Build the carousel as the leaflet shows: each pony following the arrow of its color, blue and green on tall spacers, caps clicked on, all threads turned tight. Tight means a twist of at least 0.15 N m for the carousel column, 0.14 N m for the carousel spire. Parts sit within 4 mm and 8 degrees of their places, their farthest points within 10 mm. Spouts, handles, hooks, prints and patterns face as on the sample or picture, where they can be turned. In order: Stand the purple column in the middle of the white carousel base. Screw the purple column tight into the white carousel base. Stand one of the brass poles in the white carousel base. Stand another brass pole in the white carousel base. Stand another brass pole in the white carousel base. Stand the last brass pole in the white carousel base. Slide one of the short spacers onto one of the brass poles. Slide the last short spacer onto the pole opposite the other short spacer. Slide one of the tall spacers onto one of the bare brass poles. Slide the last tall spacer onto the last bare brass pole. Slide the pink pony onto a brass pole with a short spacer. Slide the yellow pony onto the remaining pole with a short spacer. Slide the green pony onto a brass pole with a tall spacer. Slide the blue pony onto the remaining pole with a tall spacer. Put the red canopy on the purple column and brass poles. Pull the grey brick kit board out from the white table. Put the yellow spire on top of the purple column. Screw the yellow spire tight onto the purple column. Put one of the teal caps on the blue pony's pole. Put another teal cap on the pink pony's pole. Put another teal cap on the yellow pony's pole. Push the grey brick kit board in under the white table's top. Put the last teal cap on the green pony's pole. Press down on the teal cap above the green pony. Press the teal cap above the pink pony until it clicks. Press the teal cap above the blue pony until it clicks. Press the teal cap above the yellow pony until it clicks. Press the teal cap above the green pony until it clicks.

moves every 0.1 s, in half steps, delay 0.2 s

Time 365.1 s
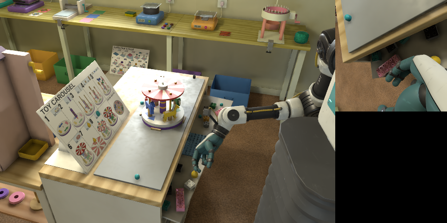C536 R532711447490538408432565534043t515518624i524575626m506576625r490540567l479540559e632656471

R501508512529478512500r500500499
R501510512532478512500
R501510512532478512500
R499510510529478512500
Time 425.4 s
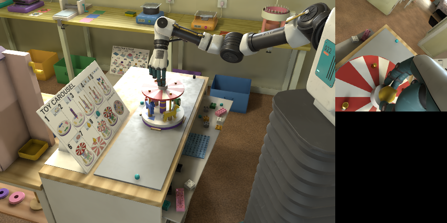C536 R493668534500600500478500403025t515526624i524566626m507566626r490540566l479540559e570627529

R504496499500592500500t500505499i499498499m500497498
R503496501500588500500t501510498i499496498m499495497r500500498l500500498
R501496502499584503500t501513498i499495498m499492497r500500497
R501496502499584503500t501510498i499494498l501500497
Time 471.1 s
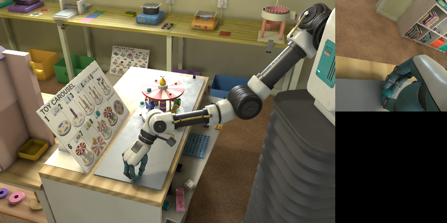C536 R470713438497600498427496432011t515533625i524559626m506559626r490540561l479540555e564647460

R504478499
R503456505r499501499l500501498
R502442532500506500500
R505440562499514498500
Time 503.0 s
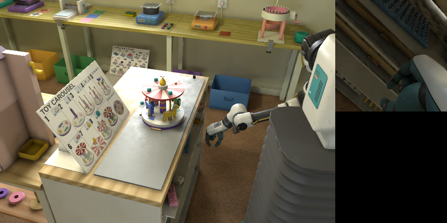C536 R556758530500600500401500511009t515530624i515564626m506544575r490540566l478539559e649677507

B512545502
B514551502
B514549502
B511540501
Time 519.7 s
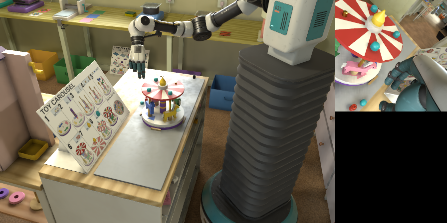C536 R467682564501600496505496400028t515525625i524568625m506568625r490540566l479539559e540637603

R498596487
R501576490
R502552496
R503524498
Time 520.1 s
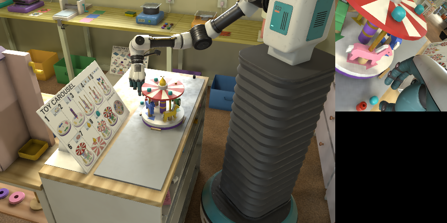C536 R466703562501600495505495400028t515525625i524568625m506568625r490540566l479539559e539641592

hold
hold
R503496501501500502500
hold
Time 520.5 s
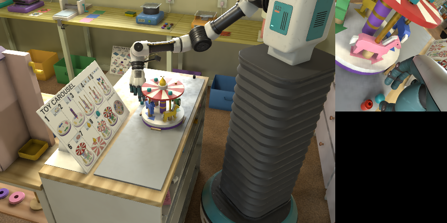C536 R466706561501600495505495400028t515525625i524568625m506568625r490540566l479539559e538641590

R502504499
R502518499
R502528499
R502530499
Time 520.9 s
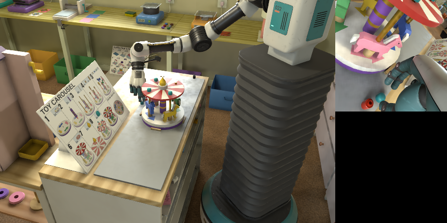C536 R466708562500600496505496400028t515525625i524568625m506568625r490540566l479539559e538641588

R502520499
R503508501
hold
hold
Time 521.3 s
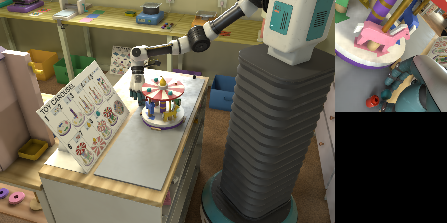C536 R465713562500600496505496400027t516526625i524568625m506568625r490540566l479539559e535640585

Rt499500499
Rt499506500i500497501m500496501
Rt499505500m500496500
Rt499504500i500495500m500495500
Rt499506500i500493500m500494500
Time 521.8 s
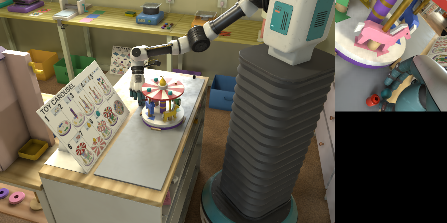C536 R465713562500600496505496400023t516527625i524566626m506565626r490540566l479539559e535640585

Ri500494500
Rt499506500i500494500m500495500
Rt499507499i500493499m500494499
Rt499503499i500493500m500494500
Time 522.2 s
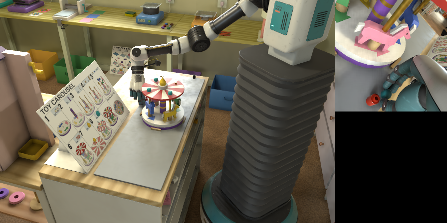C536 R465713562500600496505496400014t516530625i524559626m506559626r490540566l479539559e535640585

Rt500506498i500498499m500499499
Rt500511497i499497498m500498498r500500498l500500499
Rt500513497r500500497l500500497
Rt501512497
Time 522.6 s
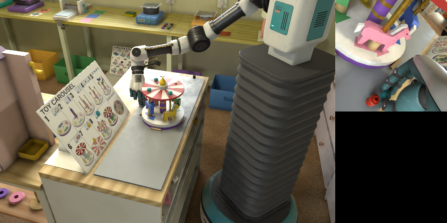C536 R465713562500600496505496400012t515530625i524557626m507557625r490540566l479539559e535640585

Ri499496499r500500497
Rm499496499r500500497l501500498
hold
R505488497r500500497l500501498
R505468497i499495498l500500498
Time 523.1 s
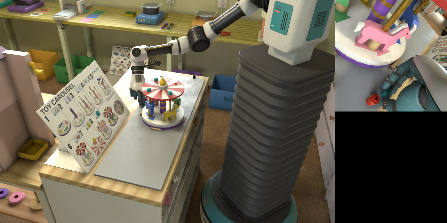C536 R465713562500600496505496400011t515532625i524558626m506558625r490540562l479539556e535640585

R505438497
R511412498t501509498m500496498r500501498l500501498
R517396493500498500500
R520388494
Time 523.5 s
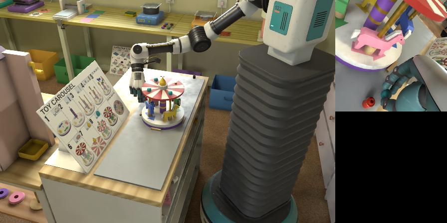C536 R466705561500600496505496400010t515532625i524558626m506558626r490540559l479540554e540642592

R519386492499498498500r500501499
R519388492499498498500
R524392489499496498500
R535400484500496500500
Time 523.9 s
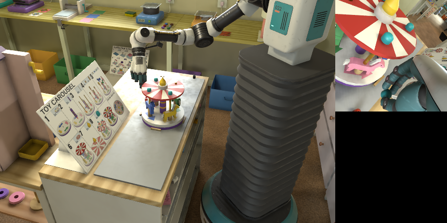C536 R469682560500600496507496400011t515532625i524558626m506558625r490541558l478541552e542638603

R555420475500494500500
R581456463500490500500
R597484454499488498500
R603494453499488498500
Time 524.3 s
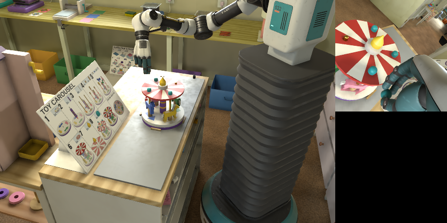C536 R478664556500600497511497401011t515532625i524558625m506558625r490542558l478541552e544634613

R600496455502488499500
R594498456502488499500
R575508462499492498500
R547520476499496498500
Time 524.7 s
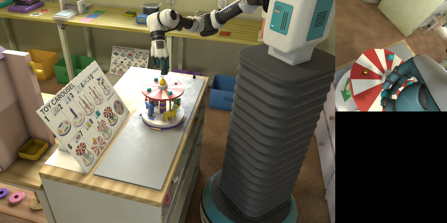C536 R499663547500600498519498402010t515532625i524558625m506558625r490542558l478541552e552636619

R523522487
R507512496500498500500
hold
hold
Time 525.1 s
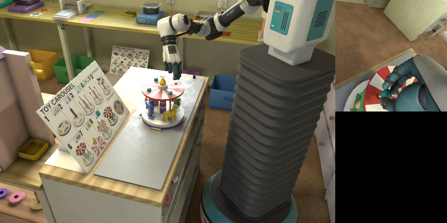C536 R508667543501600497522497403010t515532625i524558625m506558625r490542558l478541552e556640617

hold
hold
R504502495
R504508492
R503512493
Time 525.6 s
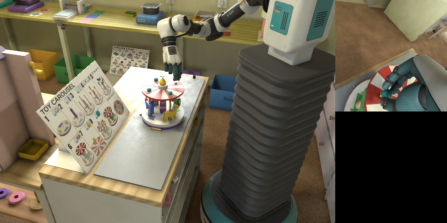C536 R507667543501600497523497403010t515532625i524558625m506558625r490542558l478541552e556640617

R502512496499500503500
R502512499
R502510499
R501506497t502509498m500496498r499501500
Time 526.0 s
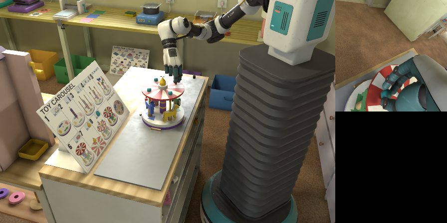C536 R508670542500600497523497403010t515532625i524558625m506558625r490542558l478541552e558642616

hold
R501498497
hold
Rt501507498i499496499m500497499
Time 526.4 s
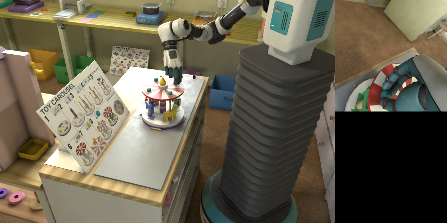C536 R508672542500600497523497403011t516532625i524558626m506557625r490542558l478541552e558643615

Rt500502500i500499500m500499500
Rt500499500i500501500m500501500
Rt500497500i500503500m500503500
Rt500495500i500505500m500505500
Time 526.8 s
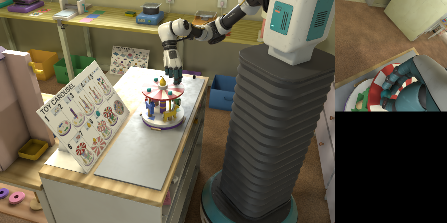C536 R508672542500600497523497403012t516531625i524558626m506558626r489542558l478541552e558643615

Rt500495499i500508499m500508499r500498503l501498502
Rt500498500i499505500m500506500r501498504l501498503
Rt499501499m500503500r501498504l500499506
R502496499r500498503l500500504
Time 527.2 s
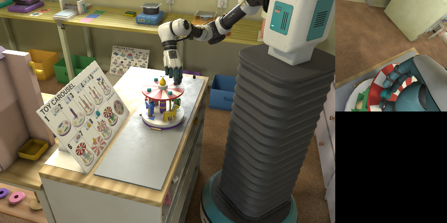C536 R508672542500600497523497403023t516526625i524564625m506564625r490541559l479540553e558643615

R502482499r500500502
R501468497r500500502l500500502
R501462497r500500502
R501464497r500500502
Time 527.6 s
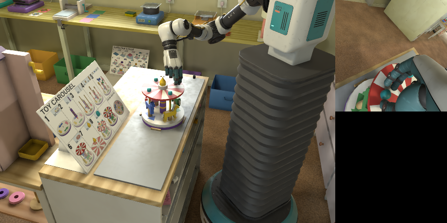C536 R508670542500600497523497403023t515528624i523566626m506566625r490539563l478539558e557641617

R501476497
Rr500501501l501500500
hold
hold
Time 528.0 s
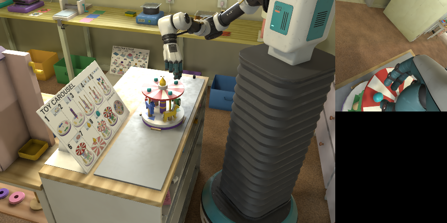C536 R508664542500600497523497403023t515528624i523566626m506566625r490540565l478539559e555638618

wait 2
Rt515505500i501513501m500505502r500500502
Rt539524492i503538497m500521505r499500516l500499506
Rt550543477i503561484m500552500r496526548l496506528
Rt536556461i502557476m499575480r492577547l487539544
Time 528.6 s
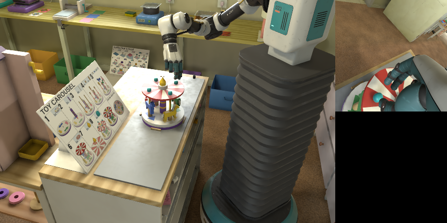C536 R508664542500600497523497403028t532534624i525580627m506573628r490539570l479539561e555638618

Rt503557456i500537477m498558478r493598517l478576524
Rt491536470i500518485r496575488l483575498
Rt493514488i500505496m499510491l493545483
Rt500498502i497494507m499498501r500510492l499510492
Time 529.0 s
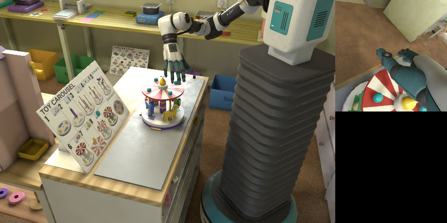C536 R508664542500600497523497403028t563599576i526639602m505646610r482632609l459607599e555638618

Rt498485511i491462525m499463517r501481512l499497502
Rt487472514i491431527m500413505r504433514l507461515
Rt474461508i495422515m502406469r507405482l517428496
Rt466459495i499443501m503437453r506427453l518431470
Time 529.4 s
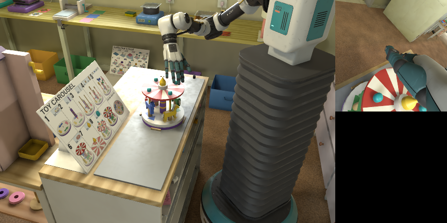C536 R508664542500600497523497403003t557588587i518606624m503606625r484614618l459608597e555638618

Rt475472492r504467451l506459459
Rt485482493m501496488
Rt493496496i500497499m500499494r500499492l504499492
Rt497498498i500497499m500500495l502500495
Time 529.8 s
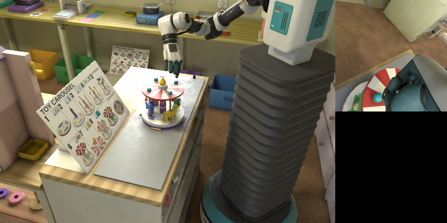C536 R508664542500600497523497403000t525547583i517551626m506543579r490540569l476538565e555638618

R502496499498496497500t499499499
R500496500496492493500t499499499i500499500
R497494499491486489500
R496492501488484486500
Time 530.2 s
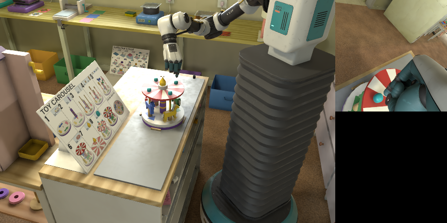C536 R508664542502600495525495403000t522544581i517548625m506543574r490540567l478538560e554637618

R496490501488482486500
R497494499489484488500
R499500498493488490500
R499504498496492493500
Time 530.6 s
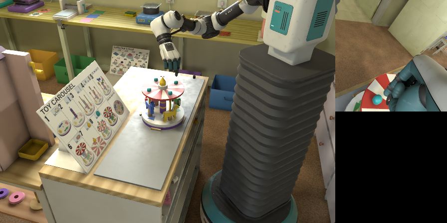C536 R507663542513598488536484408000t521545581i517548625m506543574r490540567l478538560e551637616

hold
hold
hold
R503512498
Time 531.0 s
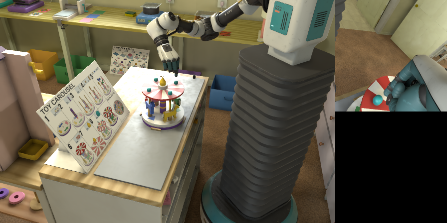C536 R507664542516598486538481410000t521545581i517548625m506543574r490540567l478538560e550638614

R503524498
R503526498
R502518499
R502514499
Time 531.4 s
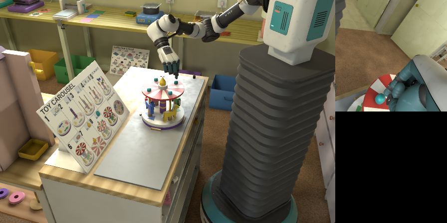C536 R507668542516598486538481410000t521545581i517548625m506543574r490540567l478538560e551640613

R502512499
R502512499
R502518499
R500522500
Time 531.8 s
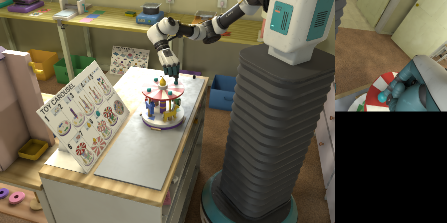C536 R507670542516598486539481410000t521545581i517547624m506543574r490540567l478538560e552641612

R499528503502500499500
R499534503
R498538504
hold
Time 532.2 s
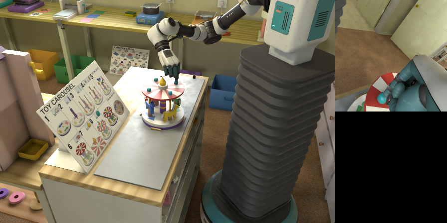C536 R508670541516598485539480410000t521544580i518545624m506543574r490540567l478538560e552642611

R496500498500500500500i499504501
R496500498i499505502
Ri499504501
Ri499504501
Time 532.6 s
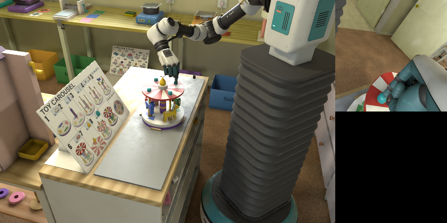C536 R506670541516597484539479410000t521544580i517548624m506543574r490540567l478538560e552641611

hold
Ri499505502
Ri499506502
R501500497
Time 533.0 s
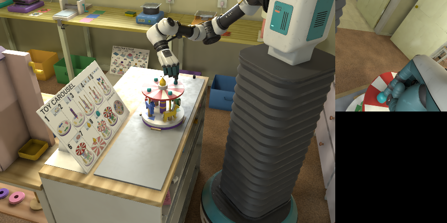C536 R507670541516598484539479410000t521544580i517549625m506543574r490540567l478538560e552642611

R502490499502500499500i500503501
R502478499
R503472501504500499500i500497499
R503472501
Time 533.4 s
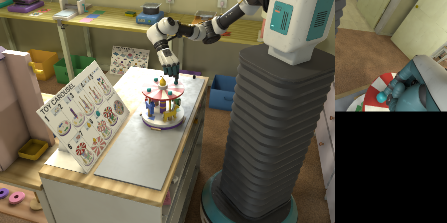C536 R507668542516598485539480410000t521544580i517552626m506543574r490540567l478538560e551641612

R504480499i500496499
hold
hold
hold
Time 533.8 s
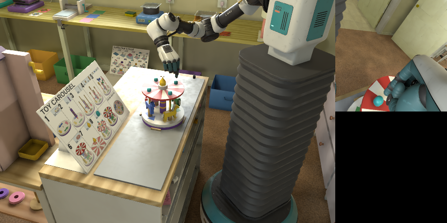C536 R507664542516598487539481410000t521544580i517548625m506543574r490540567l478538560e550639613

R499510498
R497522499
R500520500
R502512499
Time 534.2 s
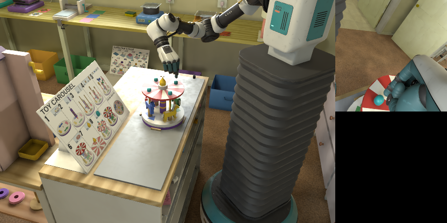C536 R507667542516598487539481410000t521544580i517548625m506543574r490540567l478538560e551640612

R502508499
R502508499
R502508499
R502508499
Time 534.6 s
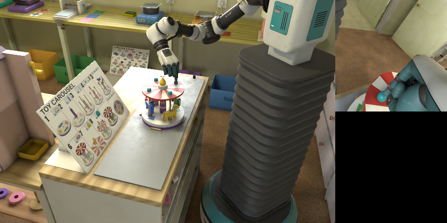C536 R507669542516598486539481410000t521544580i517548625m506543574r490540567l478538560e552641611

R502512499
R502514499
R500516500502502499500
R500520500
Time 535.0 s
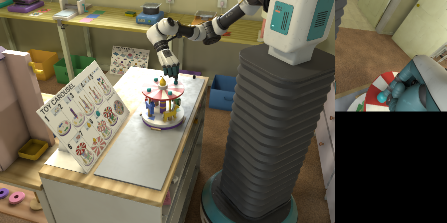C536 R507670542516598486539481410000t521544580i517547624m506543574r490540567l478538560e552642611

R501524502i500502501
R501528502
R499532503
R499536503i499503501
